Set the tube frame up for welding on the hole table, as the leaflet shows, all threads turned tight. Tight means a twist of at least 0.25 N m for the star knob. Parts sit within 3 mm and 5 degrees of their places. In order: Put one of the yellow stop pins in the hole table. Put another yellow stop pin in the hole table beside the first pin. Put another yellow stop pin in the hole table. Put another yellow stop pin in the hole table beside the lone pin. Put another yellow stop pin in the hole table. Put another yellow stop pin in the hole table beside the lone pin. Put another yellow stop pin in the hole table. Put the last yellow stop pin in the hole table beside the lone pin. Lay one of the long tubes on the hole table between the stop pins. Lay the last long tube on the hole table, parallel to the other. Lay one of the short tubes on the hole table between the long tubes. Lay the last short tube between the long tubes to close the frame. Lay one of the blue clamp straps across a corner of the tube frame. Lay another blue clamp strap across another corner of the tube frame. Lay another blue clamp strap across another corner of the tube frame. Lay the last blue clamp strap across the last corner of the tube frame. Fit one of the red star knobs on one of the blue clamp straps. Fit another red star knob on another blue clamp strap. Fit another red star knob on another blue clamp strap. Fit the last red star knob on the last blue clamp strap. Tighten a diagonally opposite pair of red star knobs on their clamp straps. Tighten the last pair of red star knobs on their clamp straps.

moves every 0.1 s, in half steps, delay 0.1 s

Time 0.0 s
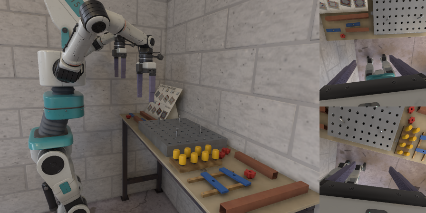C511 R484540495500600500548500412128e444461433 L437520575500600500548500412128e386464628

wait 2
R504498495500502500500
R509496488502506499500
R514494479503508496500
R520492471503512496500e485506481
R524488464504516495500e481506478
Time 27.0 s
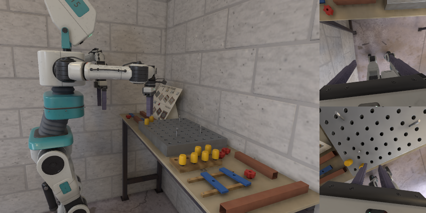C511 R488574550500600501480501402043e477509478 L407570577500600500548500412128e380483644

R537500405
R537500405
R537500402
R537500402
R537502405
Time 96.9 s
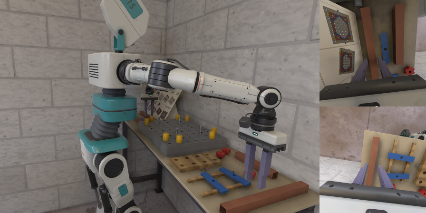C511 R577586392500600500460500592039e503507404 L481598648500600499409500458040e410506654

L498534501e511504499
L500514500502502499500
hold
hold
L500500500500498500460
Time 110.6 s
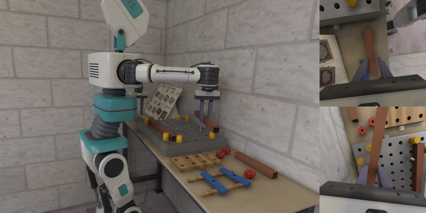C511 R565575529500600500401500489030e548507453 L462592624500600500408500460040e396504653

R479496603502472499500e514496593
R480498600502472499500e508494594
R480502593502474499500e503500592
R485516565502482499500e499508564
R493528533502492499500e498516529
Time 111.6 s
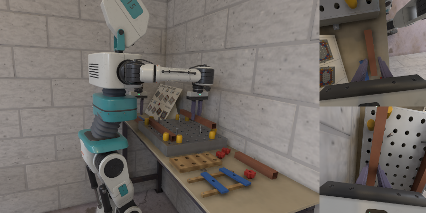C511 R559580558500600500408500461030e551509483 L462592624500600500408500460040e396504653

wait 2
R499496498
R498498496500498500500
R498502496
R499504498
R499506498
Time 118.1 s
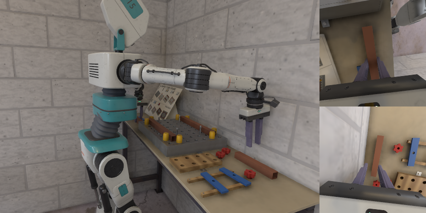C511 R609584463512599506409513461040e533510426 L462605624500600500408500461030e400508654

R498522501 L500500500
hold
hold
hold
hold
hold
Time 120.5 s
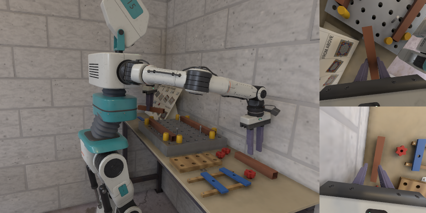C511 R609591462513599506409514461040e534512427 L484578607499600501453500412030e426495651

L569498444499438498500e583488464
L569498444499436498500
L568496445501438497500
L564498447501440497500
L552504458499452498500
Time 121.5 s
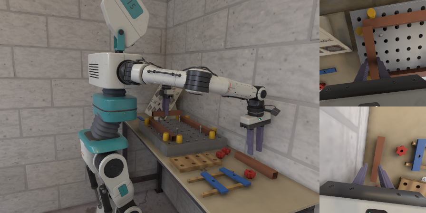C511 R609591462513599506409514461040e534512427 L512581584499600500539500408030e459496634

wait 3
L501498502501500497500
L504502503503500496500
L504504503503500496500
L501506502501500497500
L501508502500500496500
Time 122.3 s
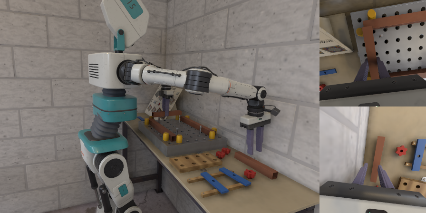C511 R609591462513599506409514461040e534512427 L512581584501600501539501408030e459496634

L501510502
L500508500501500497500
L496504497
L494502497
L496504497499500503500
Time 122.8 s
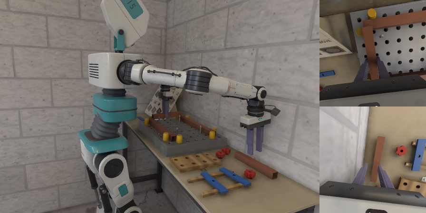C511 R609591462513599506409514461040e534512427 L512584585504600501539500408030e458497635

L499506498498500505500
L499508498498500505500
L498506501499500503500
L500504500
L500504500e504496495
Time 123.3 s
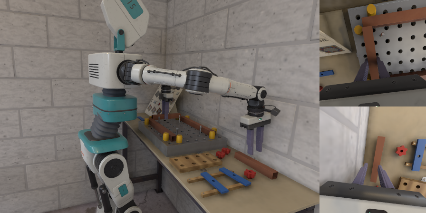C511 R609591462513599506409514461040e534512427 L512586584500600500539500408030e459499634

L503504501
L503504501
L500506500
L500506500500500500500
L500506500
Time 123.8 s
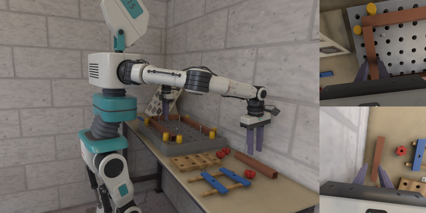C511 R609591462513599506409514461040e534512427 L512588585500600500539500408030e460499634

L500508500
L500508500
L500508500
L500508500
L500506500
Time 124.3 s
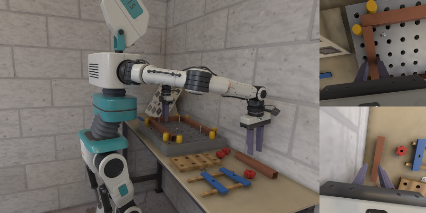C511 R609591462513599506409514461040e534512427 L512591585500600500539500408030e460500634

hold
hold
L500498500
hold
hold
hold
L500500500500500500510
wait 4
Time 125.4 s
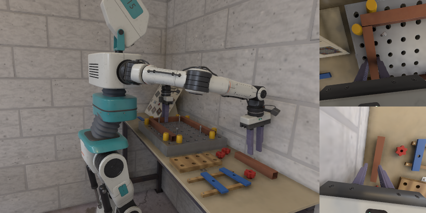C511 R609591462513599506409514461040e534512427 L512592585500600500539500408033e460501634

hold
R499504498501500502500 L500494500
R492522493496500509500 L500472500
R485540490493500515500 L497448504500502500500
R489546492495502512500 L487432514500514500497
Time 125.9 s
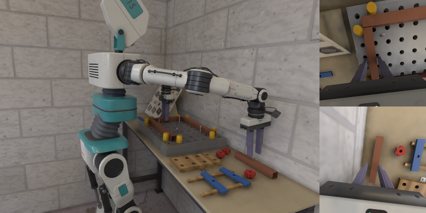C511 R608593462510599505409511461040e535512428 L512589585500600500539500408040e460500634

R495546496497502506500 L473430531500528500500
R499542498 L455456555501548502500e440478540
R500534500500500500460 L438488575499564503500e422496549
R500518500 L432500580499570503500e410504552
L432500580501572502500e406508545
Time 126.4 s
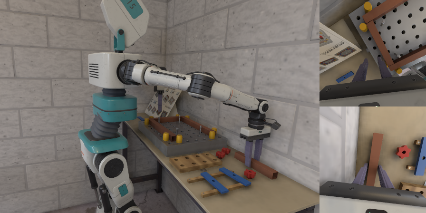C511 R607605460503600502408503461036e538516433 L500576599500600500497500400037e445493643

L432500580503572501500e404510537
L432502580501572502500e398510531
L432502580501572502500
L434506579501570502500
L437522576501568502500
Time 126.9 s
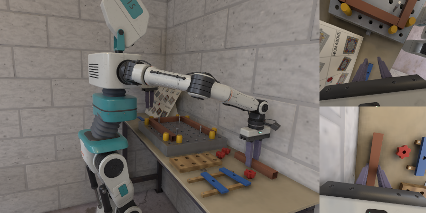C511 R607605460503600502408504461030e538517433 L481576621501600500434500425037e417497653

L445546567501560502500
L465570544500540500500
L483584523500520500500e491522500
L493572508503508501500
L498550501
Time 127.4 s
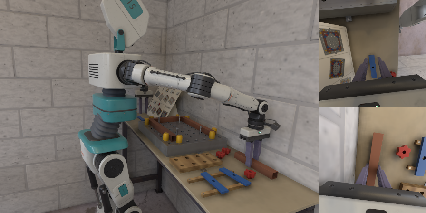C511 R607605460503600502408504461030e538517433 L471593634500600499410500456037e401504654

L500526500
hold
hold
R500496500
R500474500
R501448502
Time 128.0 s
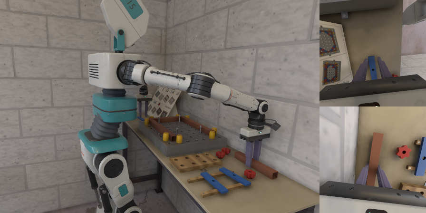C511 R607605460503600502408504461030e538517432 L471598634500600500410500456037e402506654

R499422503
R494404506500504500500
R477408520501518502500
R459422534501532502500
R443450550499544503500
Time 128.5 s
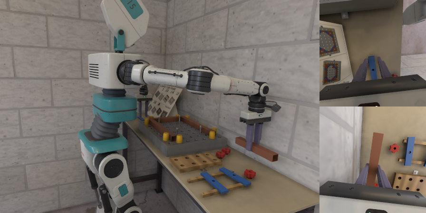C511 R605585462503600502406504467030e535511428 L471597634500600500410500456037e402506654

R432476560499554503500
R427492563502558504500
R425496564502558504500e495494491
R425498564502558504500e499492498
R425500564502556504500
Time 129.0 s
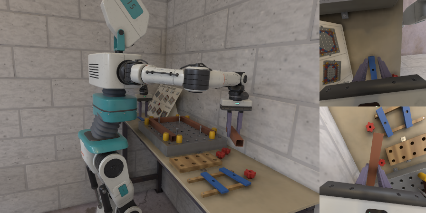C511 R587578478503600501402503517030e532509424 L471597634500600500410500456037e402506654

R425500564502556504500
R425500564500558504500
R425500564499558503500
R427498563501558502500
R428498560501556502500
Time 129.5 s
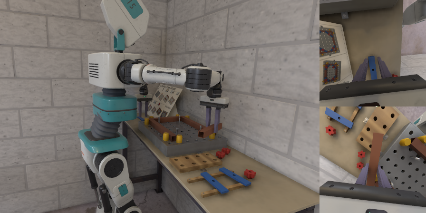C511 R566578495501600500426501567030e534509427 L471597634500600500410500456037e403506654

R434500554499552503500
R451508543499540503500e521500530
R469514526501524502500e512496518
R486510512501512502500e505502509
Re502504504
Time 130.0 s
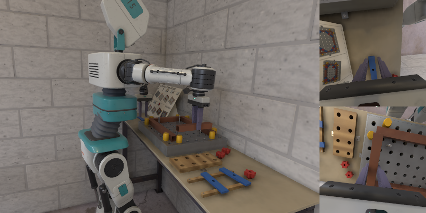C511 R551580508500600500459501591030e539510434 L471598634500600500410500456037e403506654

hold
hold
hold
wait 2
R497498499
R494502497499500503500
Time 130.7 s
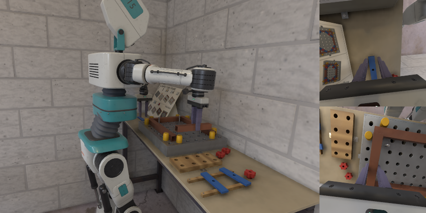C511 R550581509500600500461500592030e540510435 L471597634500600500410500456037e403506654

R495504496497500504500
R499508498497502504500
R498510501
R497510499499500503500
R500506500
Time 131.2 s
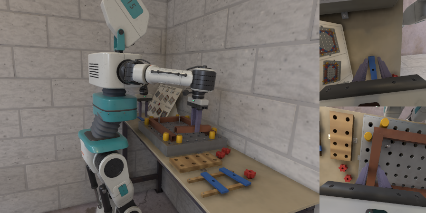C511 R549583508497600498462500592030e540511435 L471597634500600500410500456037e403506654

R504502503499500503500
R505502502500500500500
R503504501501500497500
R500506500502500495500
R500508500503500494500
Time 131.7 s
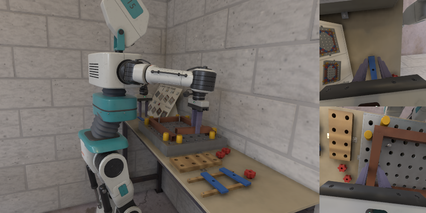C511 R550585509498600499462500592030e540512436 L471597634500600500410500456037e403506654

R500506500
R500504500
R498504501
R497504499
R497504499
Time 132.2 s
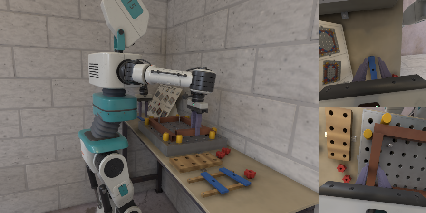C511 R550587509500600500462500592030e540512435 L471597634500600500410500456037e403506654

R500506500
R500506500
R500506500
R500508500
R500508500
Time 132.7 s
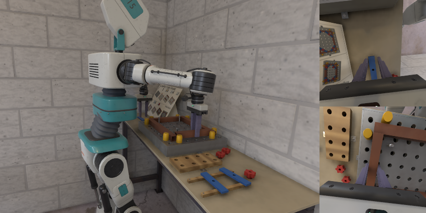C511 R550589508500600500462500592030e540513435 L471597634500600500410500456037e403506654

R500508500
R500508500
R500504500
hold
R498500501
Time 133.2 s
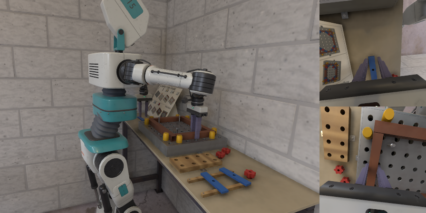C511 R550592508500600500462500592030e540514435 L471597634500600500410500456037e403506654

hold
hold
R499502498499498503510
hold
hold
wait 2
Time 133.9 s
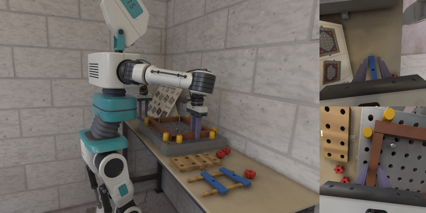C511 R550592508500600500461500592040e540514435 L471597634500600500410500456037e403506654

R500500500500500500500
R500486500 L498500508
R500462500 L492498523500502500500
R503440494500504500497 L487498539
R506426481500510500500 L484496550499502498500
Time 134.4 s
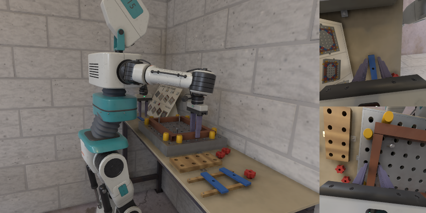C511 R550588508500600500461500592040e539513434 L470597636500600500410500457037e401506654

R514436458500522500500 L483496548
R525468429498538501500 L486498537500502500500
R532492409499546503500 L492498523
R537500405501548502500
R535502406500550500500
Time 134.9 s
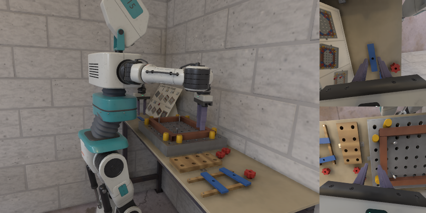C511 R555576494500600500487500599037e530509423 L466597647500600499409500458037e394506653

R534502404498550501500
R534500404498548501500
R535500406499548498500
R535500406499548498500e461500474
R535500406498548501500e468502479
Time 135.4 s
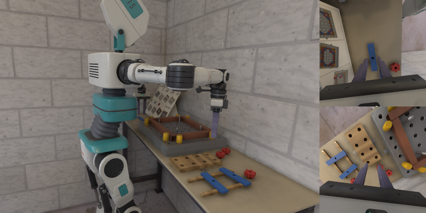C511 R565576467500600501534499594037e515507410 L466597647500600500409500458037e394506653

R533500407498548501500e475500484 L501500502
R533500407499548498500e479498486
R532512409499548498500e484500491
R531532415497544499500e490500494
R525554434497534499500e500500500
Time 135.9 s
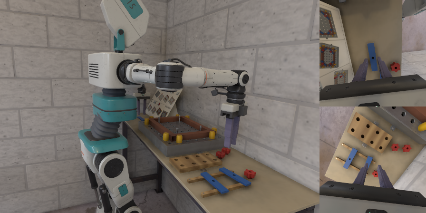C511 R575577441500600501573499568037e508507406 L466597647500600500409500458037e394507653

R516574459499522498500e508500502
R507576480499510498500e512502505
R503562494e512502505
R500538500e508502502
R499514503e503502501
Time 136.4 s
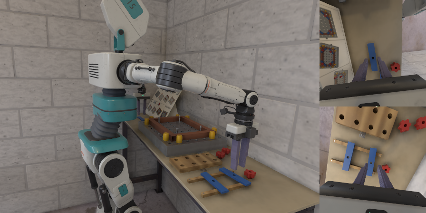C511 R579594430500600501585500553037e510508407 L466597647500600500409500458037e394507653

R500502500500500500500
R500500500
hold
L500510500
L500530500
